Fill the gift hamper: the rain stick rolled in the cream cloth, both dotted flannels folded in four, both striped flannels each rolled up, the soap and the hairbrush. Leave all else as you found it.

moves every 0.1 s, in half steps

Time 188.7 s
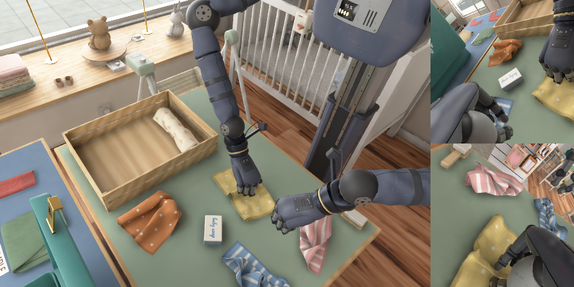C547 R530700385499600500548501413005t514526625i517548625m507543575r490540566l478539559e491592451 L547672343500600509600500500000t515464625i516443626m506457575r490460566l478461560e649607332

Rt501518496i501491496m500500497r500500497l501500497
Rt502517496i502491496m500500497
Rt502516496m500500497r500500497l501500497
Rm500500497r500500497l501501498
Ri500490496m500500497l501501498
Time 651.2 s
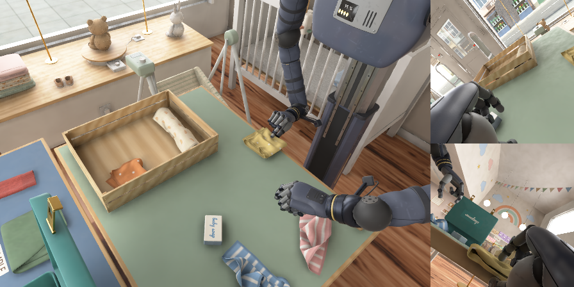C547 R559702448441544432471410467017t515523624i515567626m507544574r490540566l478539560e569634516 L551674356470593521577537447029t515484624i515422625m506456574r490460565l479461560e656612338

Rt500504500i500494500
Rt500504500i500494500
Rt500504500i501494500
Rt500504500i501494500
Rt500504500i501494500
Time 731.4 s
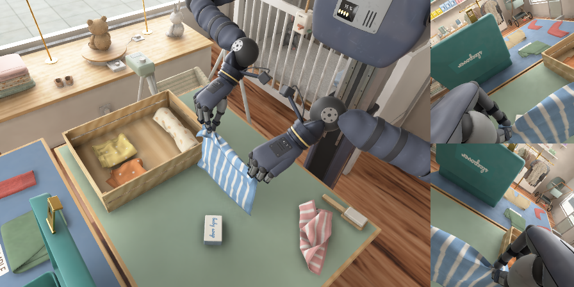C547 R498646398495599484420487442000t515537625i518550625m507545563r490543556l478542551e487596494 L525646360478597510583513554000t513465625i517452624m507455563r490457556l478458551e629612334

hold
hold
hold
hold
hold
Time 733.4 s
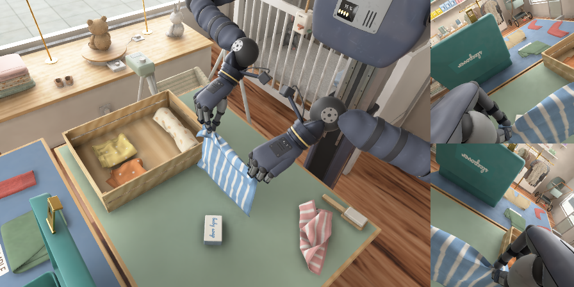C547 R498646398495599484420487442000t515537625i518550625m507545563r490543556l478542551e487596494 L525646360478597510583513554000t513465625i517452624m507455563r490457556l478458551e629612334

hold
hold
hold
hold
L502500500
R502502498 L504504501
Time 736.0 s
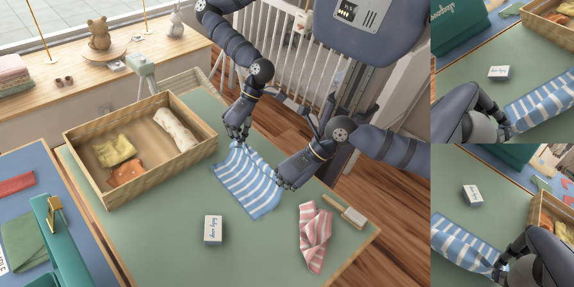C547 R523672412516599497420511441000t515537624i518550625m507545563r490543556l478542551e494607498 L550672375498597525583488554000t512465625i517452624m507455563r490457556l478458551e644617340

R527530519508498489500e504504499 L527530519506500489500
R525528518508498491500 L525528518508500491500
R525528518508500491500 L525528518508500491500
R527528519508500489500 L526528516508500489500
R527528519506500489500 L526528516508500489500
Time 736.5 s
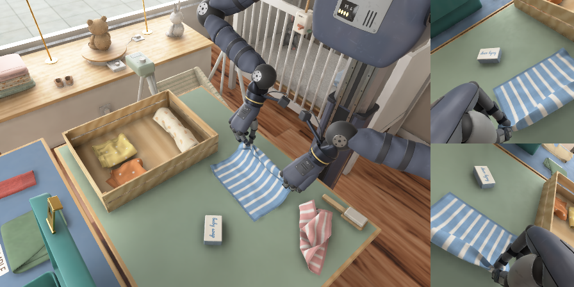C547 R530679418525597504422523442000t515537624i518550625m507545563r490543556l478542551e496609498 L557679380506595531582477553000t512465625i517452624m507455563r490457556l478458551e647618341

R524528516506500489500 L525528518508500489500
R522528516508500489500 L523528518508502489500
R520526513508500489500 L520526515508502489500
R518526513508500487500 L516526511508500487500
R516524511508500487500 L514524510508500487500
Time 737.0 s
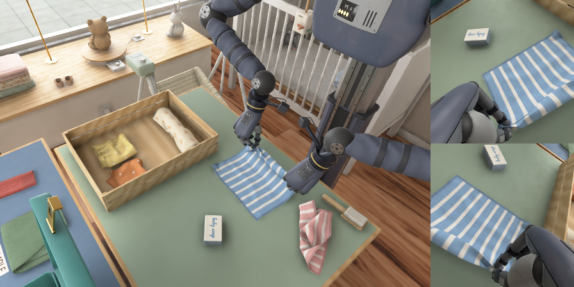C547 R536686422534594510425533443000t515537624i518550625m507545563r490543556l478542551e498612499 L563686384515591538579466550000t512465625i517452624m507455563r490457556l478458551e647620343

R513524510510500487500 L513522508508500487500
R511522508510500487500e496500489 L511520508508500487500
R509518506508500489500 L509518506508500489500e488500496
R506512503506500491500 L506514503506500491500
R504508503 L504510501503500494500
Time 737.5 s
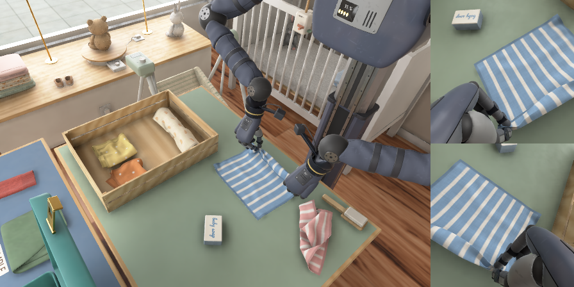C547 R539691424544588517429546447000t515537624i518550625m507545563r490543556l478542551e498612497 L566691386525586544575454548000t512465625i517452624m507455563r490457556l478458551e644620343

R502504500503500496500 L502506502503500496500
R502502502 L502502502
hold
hold
hold
R498502500500500498500 L500502498500500498500
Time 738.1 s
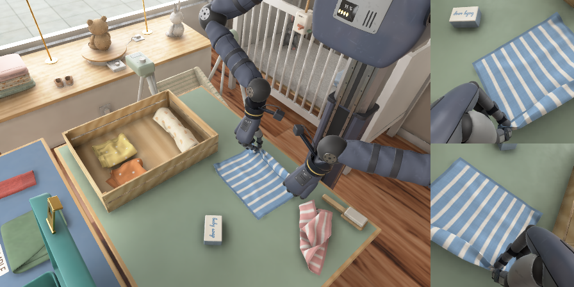C547 R539692424545587518430547447000t515537624i518550625m507545563r490543556l478542551e498612496 L566692386526585545574453547000t512465625i517452624m507455563r490457556l478458551e644621343

R498504498503500496500 L498504498503500496500
R495508495505500495500 L494508497505500495500
R493510495508500491500 L493510495506500491500
R491512494508500489500 L491512492508500489500
R489512492508500489500 L489512494508500489500
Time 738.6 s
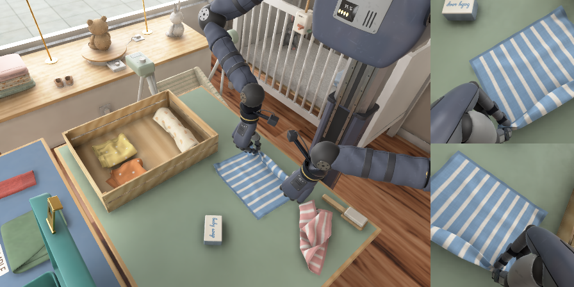C547 R538694423551583523433555450000t515537624i518550625m507545563r490543556l478542551e497612494 L565694385532581549571445544000t512465625i517452624m507455563r490457556l478458551e640621343

R489510492508500489500 L489510492508500489500
R489510492506500489500 L489510492508500489500
R489510492506500491500 L489510492506500489500
R489510492508500491500 L489510492506500491500
R489508492508500491500 L489508494506500491500
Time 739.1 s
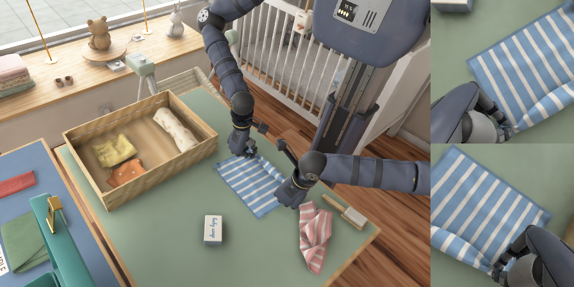C547 R535697421558576528439564454000t515537624i518550625m507545563r490543556l478542551e497612490 L562697384540574554565436541000t512465625i517453624m507455563r490457556l478458551e634622343

R489508492506500491500 L489508492505500493500
R491506494503500494500 L491504494505500495500
R492504497503500496500 L495502495503500496500
L496502497
hold
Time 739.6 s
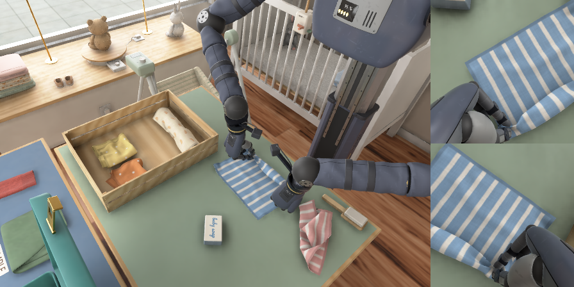C547 R534698420562573530442568456000t515537624i518550625m507545563r490543556l478542551e497612487 L560698382542571556562432539000t512465625i517453624m507455563r490457556l478458551e630622344

hold
hold
R498500498 L498500500500500498500
R496502497500500498500 L496502497
R495502495503500496500 L495502495502500498500
R493502495 L495502495502500498500
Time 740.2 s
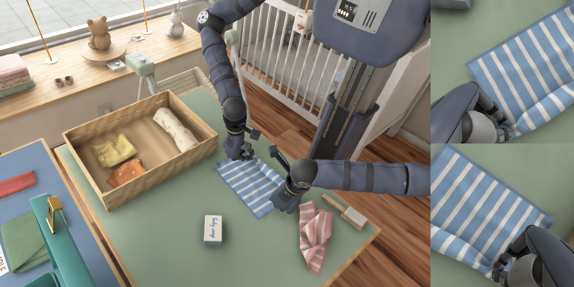C547 R533698419563571531443569456000t515537624i518550625m507545563r490543556l478542551e497612487 L560698382543570557561431538000t512465625i517453624m507455563r490457556l478458551e629622344

hold
L498500500
hold
hold
hold
R502498500t501511496i501489495m500499502r500499502l500499501 L502498500t504487496i501509496m500500502r500501502l500501501
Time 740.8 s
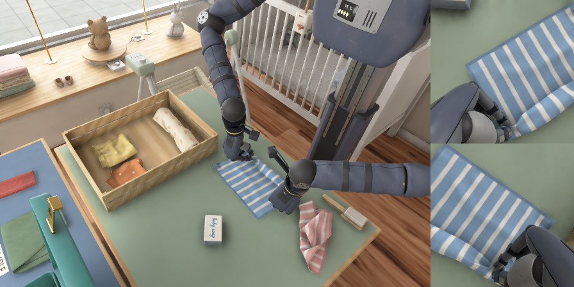C547 R532698419563571531443569456000t515537624i518550625m507545563r490543556l478542551e497612486 L559698382543570557561431538000t512465625i517453624m507455563r490457556l478458551e628622344

R502496502t500500499i499503499m500499506r500498506l500499503 L502496500t504498499i499494500m500501506r500502507l501502506
R502496502t500493500i498512500m500497508r500498505l501497506 L502496502t503505500i497482502m500503509r500502506l501502505
R502496502t501491500i499513500m500499506r500499507l501498507 L502496502t504507500i498484500m500501508l500501503
R502496500r500499505 L502496502t502507500i499488500m500501504r500500502l500500502
R500496500t500497500i499505500m500500502r500499503 L502496500i500497500m500500502r500500502l500500502
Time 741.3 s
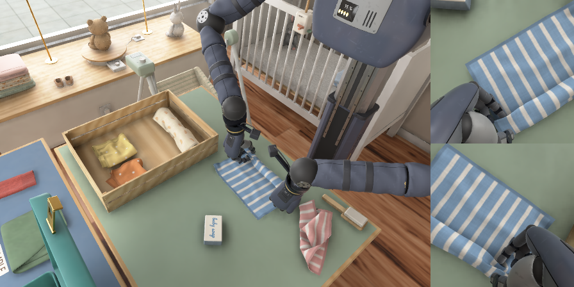C547 R533697420563571531443569456008t515530624i516563625m507543571r490540565l479539559e496612487 L560697382543570557561431538008t515470624i515436625m507457573r490460562l478461556e629622344

R502496500m500500502r500500501 L502496500t500501500m500499502
Rm500500502 Lr500500502l500500502
Lr500500502
Ri500499500m499501501
hold
Rm500501501
R498500500 L498500500
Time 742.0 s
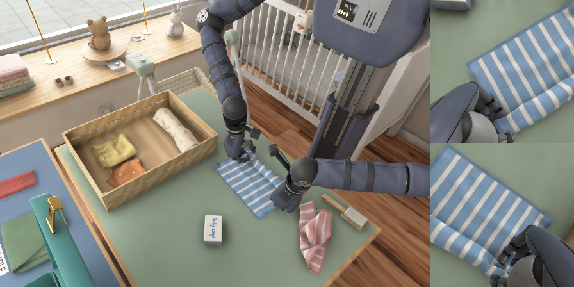C547 R533697420563571531443569456010t515529624i515564625m506543574r490540566l479539559e496612487 L560697382543570557561431538010t515471624i515435626m507456575r490459566l478461559e629622344

R494498497 L496498497
R493494495 L493494495
R491488492 L491488492
R489480492498500502500e488486496 L489480492498500502500
R489472492495500505500 L491472490497500506500
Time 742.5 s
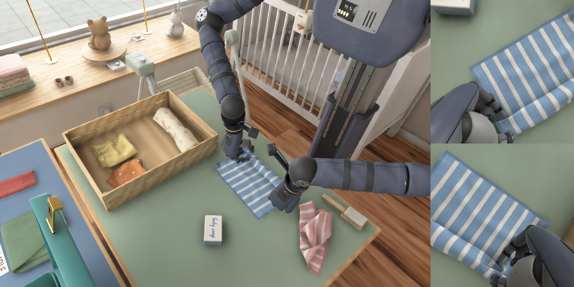C547 R531695418563572531442569456010t515529624i515564625m507544574r490540566l479539559e495610486 L558695381543570557561431538010t515471624i515435626m507456575r490459566l478461559e628621343

R493462491492500511500 L494462487492500511500
R496456489489500518500 L498456486489500516500
R501462492487500520500 L504460487487502520500e532480479
R507472495487500518500 L510472489487504520500e534482481
R512482498489500518500 L511478492487508520500
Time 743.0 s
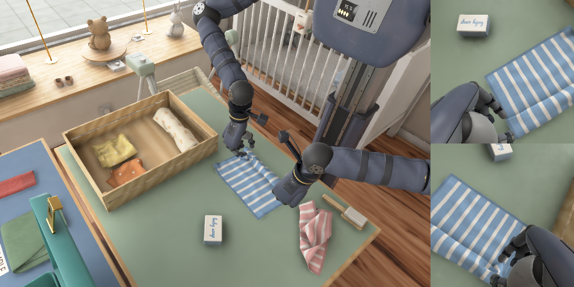C547 R530685416551583523433555450010t515529624i515564625m507544574r490540566l479539559e493607489 L558685377533581548571445544010t515471624i515435626m507456575r490459566l478461559e635617338

R517486497489498518500 L511482492487514520500
R519486497489498520500 L512482490485520520500
R523486498489498520500 L514484488485522520500
R525488498489498520500 L516486488485524520500
R527490498489498520500 L516488488483526519500
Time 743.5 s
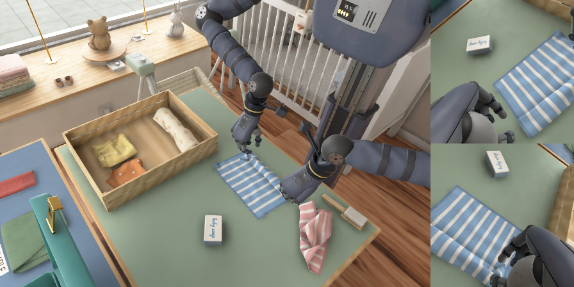C547 R534682415535593514426536444010t515529624i515564625m507544574r490540566l479539559e495610490 L561681373524592531587465536010t515471624i515435626m507456575r490459566l478461559e644613335

R526492500488498522500 L516488488482528521500
R526494500488498522500 L516490488485528520500
R529494499488498522500e518522487 L518490489485528520500
R529496499488498524500e521524483 L518492489485526520500
R531498497486500524500e527528484 L518494489487522518500
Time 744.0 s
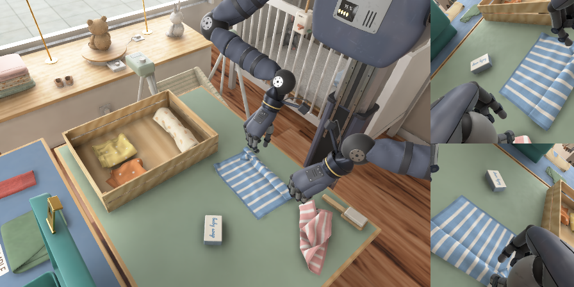C547 R541680414514599503422513439010t515529624i515564625m507544574r490540566l479539559e500616487 L565678369511599512598487516010t515471624i515435626m507456575r490459566l478461559e653607333

R531500497486500524500e531530485 L518496489489520518500
R529502497486500526500e533532483 L520496489491518519500
R529502497484502526500e535534482 L522498489493518519500
R533502497483502528500e540534478 L522498489495520519500
R535502498483502528500 L522498489497520520500
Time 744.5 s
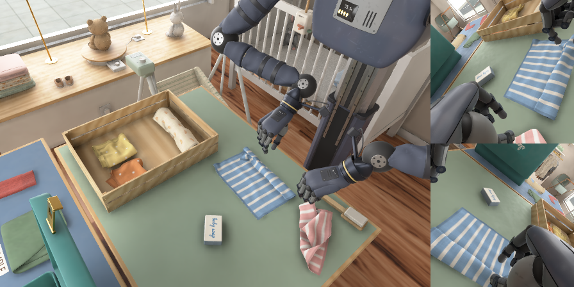C547 R547680413494599490421489440010t515529624i515564625m507544574r490540566l479539559e510625483 L569678367497600503600503501010t515471624i515435626m507456575r490459566l478461559e664601333

R535504496483504528500 L526498492499518520500
R535506496483504528500e559538485 L526498492499518518500
R535506496483504528500e563538498 L526498492499518516500
R531508497484504526500e564532506 L523500494502516514500
R525506498489502520500e552524506 L517500495502512512500
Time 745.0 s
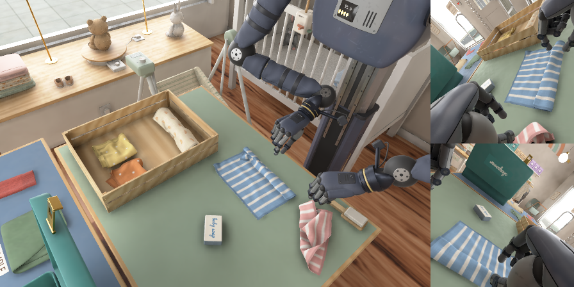C547 R556681411467591475426458447010t515529624i515564625m507544574r490540566l479539559e525634481 L575677364480598504596520482010t515471624i515435626m507456575r490459566l478461559e672594333

R516504499491502515500e536516504 L513500496501510508500
R509502497e520508503
R502502498
hold
hold
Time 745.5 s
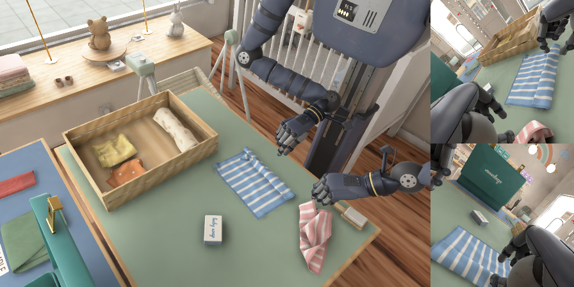C547 R558682410460587472429451449010t515529624i515564625m507544574r490540566l479539559e530636481 L577677364477597505595524478010t515471624i515435626m507456575r490459566l478461559e673592333

hold
hold
Rt504502501i500504501m500500501
Rt528514497i499522501m499502517r500499507l500500502
Rt546532485i501550493m497527544r499507532l500500514
Rt545549468i505564479m496579543r494547553l493522540
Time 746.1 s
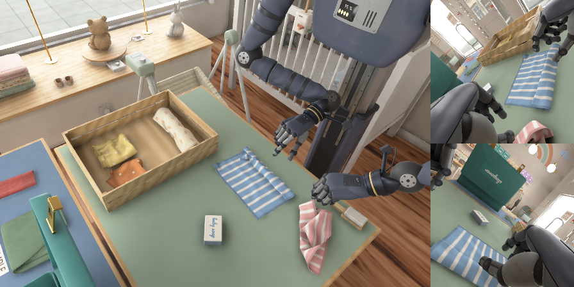C547 R558682410461587472429452449011t543542621i515589626m505547597r489539578l479538564e530636481 L577677364477597505595524478010t515471624i515435626m507456575r490459566l478461559e673592333

Rt519555458i510551475m496605507r494592532l483565536
Rt495545464i509528479m501579482r494590501l481577512
Rt489526478i507511489l487556489
Rt494509492i503506494m502508491l497522487
Rt494503500i502503497m501503497r499509491l500508493
